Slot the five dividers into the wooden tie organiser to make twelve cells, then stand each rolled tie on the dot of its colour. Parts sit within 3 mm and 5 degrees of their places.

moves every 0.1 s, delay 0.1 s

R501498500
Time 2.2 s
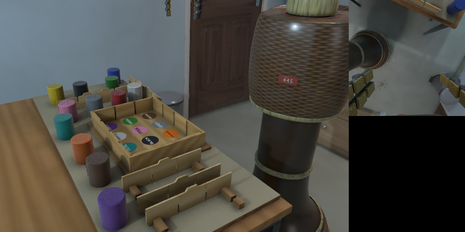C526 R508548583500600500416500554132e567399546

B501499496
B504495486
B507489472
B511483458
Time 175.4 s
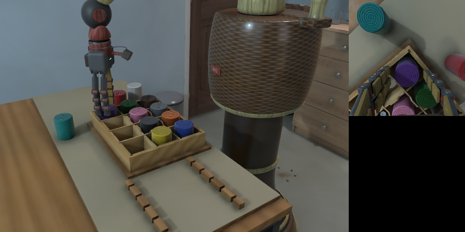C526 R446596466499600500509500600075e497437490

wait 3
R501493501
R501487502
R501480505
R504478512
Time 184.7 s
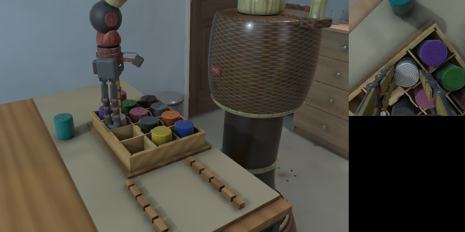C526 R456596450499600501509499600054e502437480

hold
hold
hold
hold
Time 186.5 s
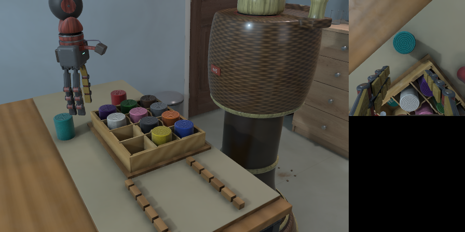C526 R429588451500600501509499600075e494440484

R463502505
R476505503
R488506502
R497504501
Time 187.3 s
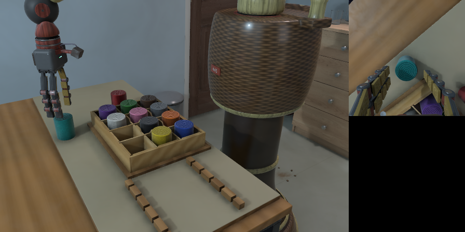C526 R415591453500600501509499600075e486450485

R500501501
R500505500
R501510501
R502513501
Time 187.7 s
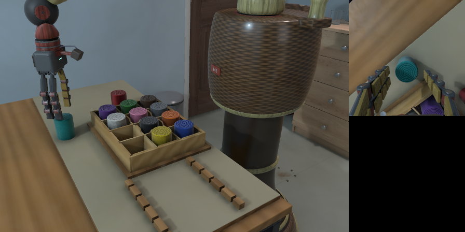C526 R415593452500600501509500600075e486451485

R501511501
R500506501
hold
hold
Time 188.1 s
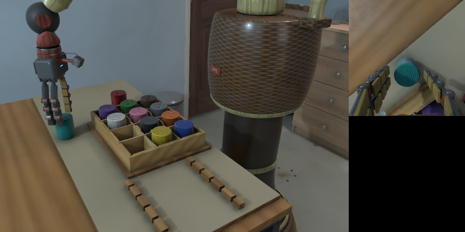C526 R415598452500600501509499600075e485455485

R501498501
R501499501
R501499501499500500477
hold
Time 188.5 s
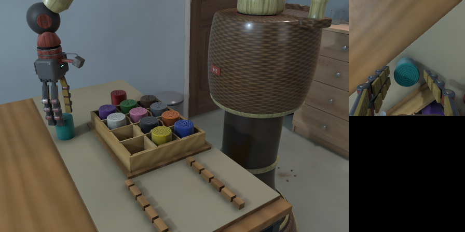C526 R415598452500600500509500600075e485455485

hold
hold
hold
hold
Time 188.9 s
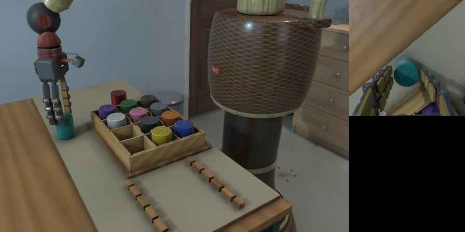C526 R415598452500600500509500600059e485455485

hold
R501498501500500500495
hold
R501493501
R501486501
R504473500
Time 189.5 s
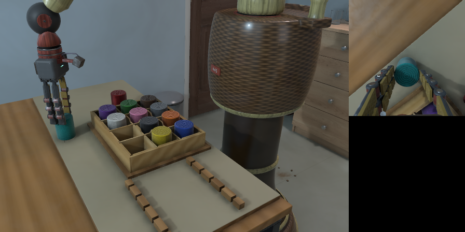C526 R415597452500600500509500600055e485455485

R510464498
R521459493
R532461489
R541469486
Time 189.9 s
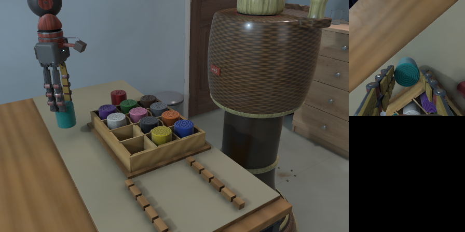C526 R419585451499600500509501600054e490443485

R547479484
R550487483
R550492482
R551495482
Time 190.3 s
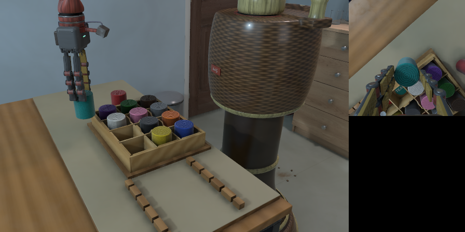C526 R438575444499600500509500600054e502430482

R551497483
R546498485
R539501487
R526504491
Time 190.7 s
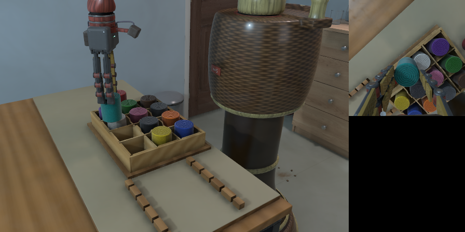C526 R459574437499600500509500600054e512423478

R515506496
R505503499
R501500501
hold
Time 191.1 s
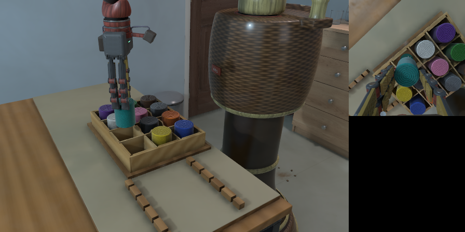C526 R466577434500600500509500600054e515423476

hold
hold
hold
R501502501
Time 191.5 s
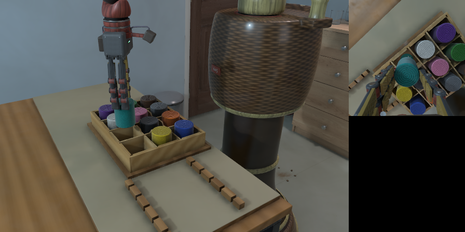C526 R466577434500600500509500600054e515423476

R501508502
R501517502
R501523501
R501529501
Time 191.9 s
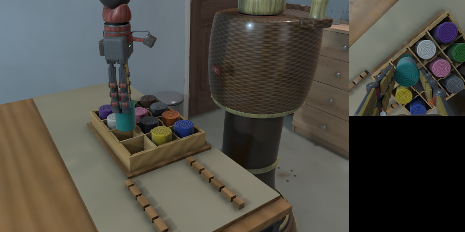C526 R466580434500600500509500600054e514426475

R501529501
R501524502
R501517502
R501510502
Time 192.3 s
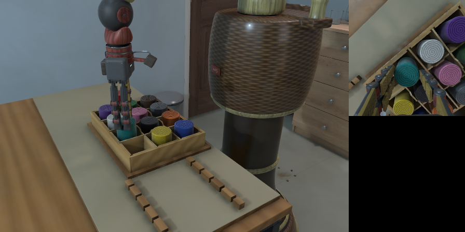C526 R466593434500600500509500600054e510434471

R500505501
hold
hold
hold
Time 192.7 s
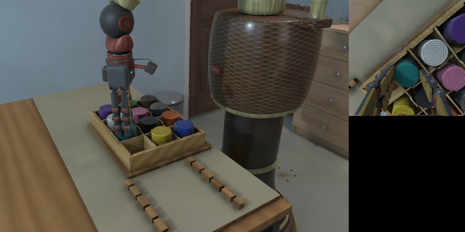C526 R466596434500600500509500600054e509437470

R501499501500500500520
hold
hold
hold
hold
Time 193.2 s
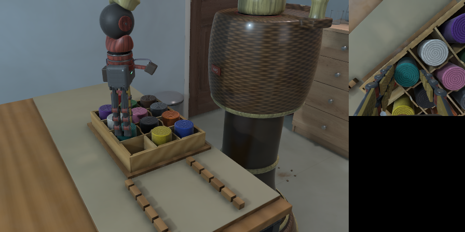C526 R466597434500600500509500600059e509437470

hold
hold
hold
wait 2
R501492502
